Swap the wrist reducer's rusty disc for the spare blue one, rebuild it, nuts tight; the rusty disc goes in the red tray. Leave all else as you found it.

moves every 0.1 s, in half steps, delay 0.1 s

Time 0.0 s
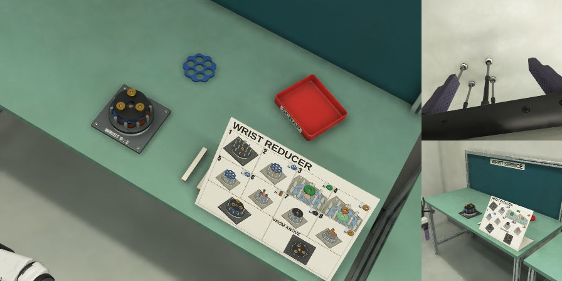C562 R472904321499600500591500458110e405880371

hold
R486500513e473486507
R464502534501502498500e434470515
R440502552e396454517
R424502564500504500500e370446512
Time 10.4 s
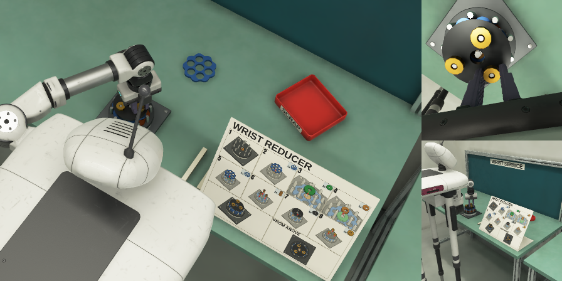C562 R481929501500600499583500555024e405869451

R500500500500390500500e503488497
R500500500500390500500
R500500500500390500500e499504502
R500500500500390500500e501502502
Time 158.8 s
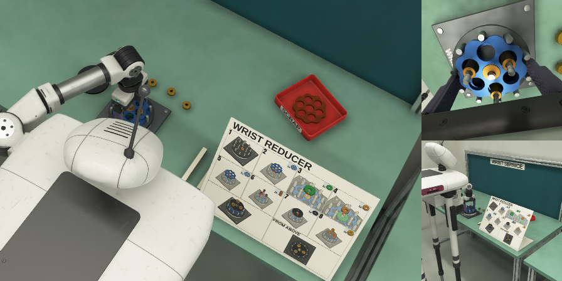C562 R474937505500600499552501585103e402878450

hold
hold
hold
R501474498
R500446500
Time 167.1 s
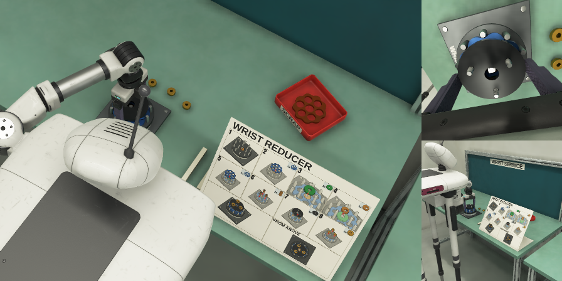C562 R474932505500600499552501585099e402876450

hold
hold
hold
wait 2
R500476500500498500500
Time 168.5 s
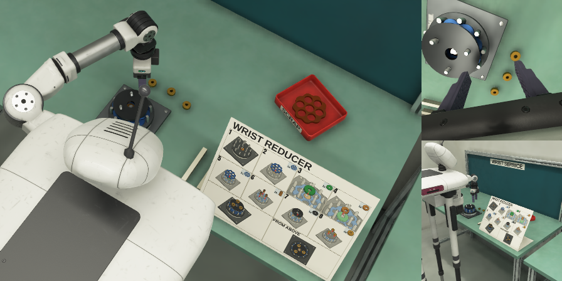C562 R483923524500600499491501600070e415865465

R522578550502420501500
R512574526502436499500
R506560510502456499500
R501534502500478500500
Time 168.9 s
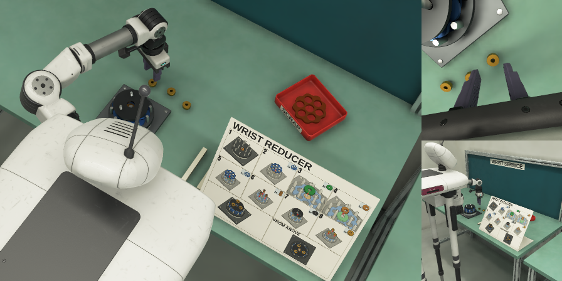C562 R488937535500600499439501579037e422868474

R500512500500494500500
hold
hold
R498516499
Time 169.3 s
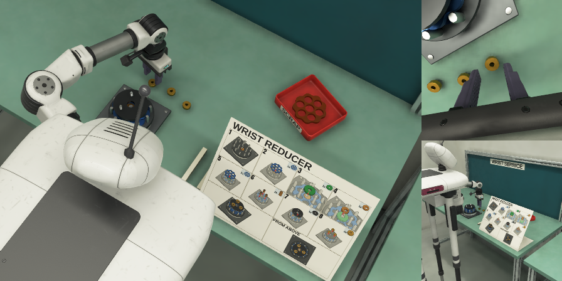C562 R489942536500600499431501572037e422870475

R498530499
R500534500
R502530501
R500524500
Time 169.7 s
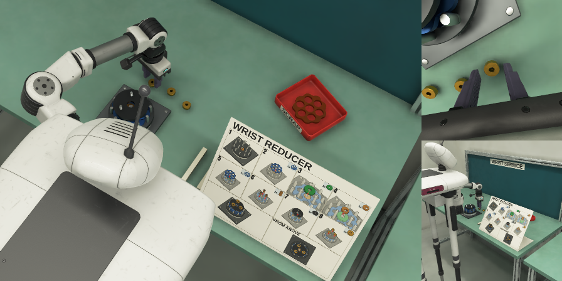C562 R488947536500600499431501573037e422872476

R500518500
R500510500
hold
hold
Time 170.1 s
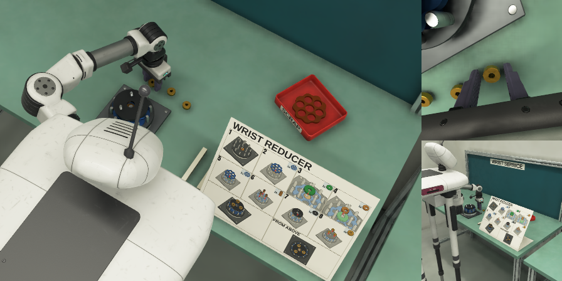C562 R488951535500600499431501573037e422874476

R500500500500500500463
hold
hold
hold
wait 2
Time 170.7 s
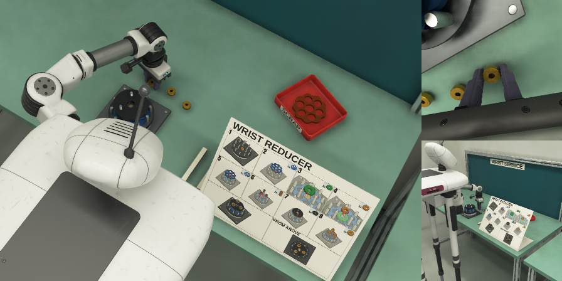C562 R488951535500600499431501573025e422874476

hold
hold
R500474500500490500500
R500446500500476500500
R499426498500446500500
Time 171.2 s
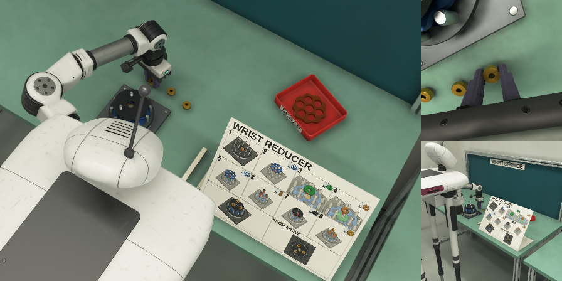C562 R488947536500600499428501569024e422873476

R498418491500416500500e500458484
R497422482500402500500e491472479
R493434471498398499500e483492479
R490450460498398499500e475508477
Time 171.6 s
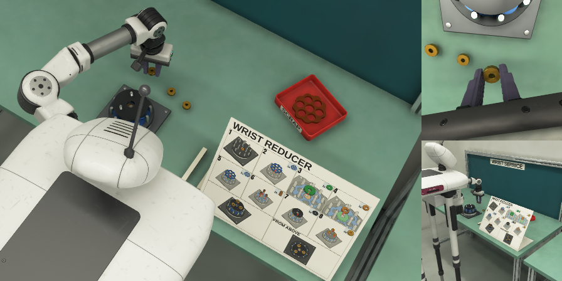C562 R488930533501600500401501514024e421865472

R488464447498398501500e472496465
R485478434498396501500e466498457
R484488423500396500500e464494449
R480500416500398500500e459508445
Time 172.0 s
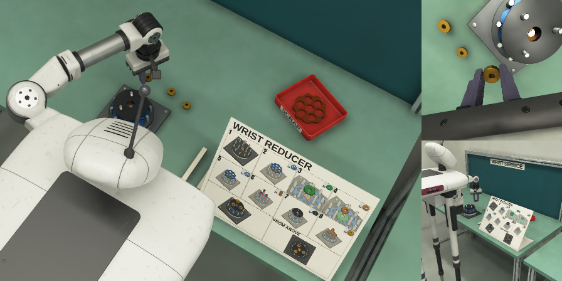C562 R485923520501600500420500440024e415864465

R480506414498402499500e464502442
R485506425498418499500e474488445
R488504445498440499500
R493504471498466499500
